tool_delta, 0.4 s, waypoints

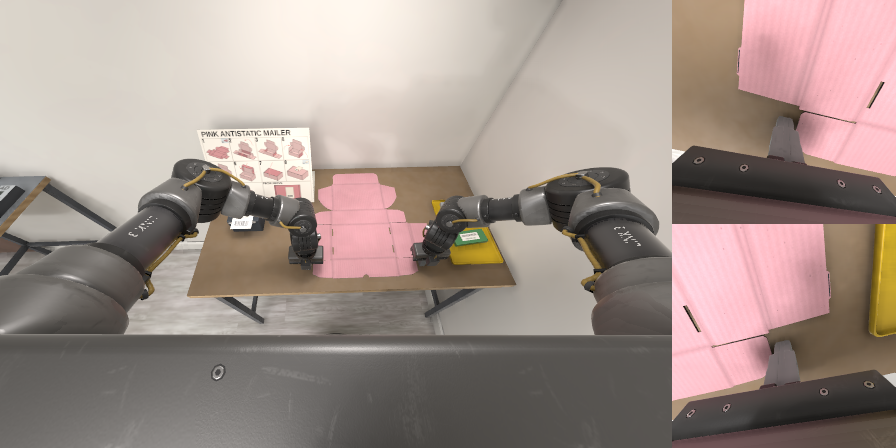R 316 767 326, 5 100 1, 100 -5 4, 0. L -101 767 312, -5 100 0, 100 5 3, 0. Base. Head 0 57. Camera 780, 0 84 54, 100 0 0

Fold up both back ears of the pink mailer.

R497490500500499499501 L494511501500499499501 B500500500
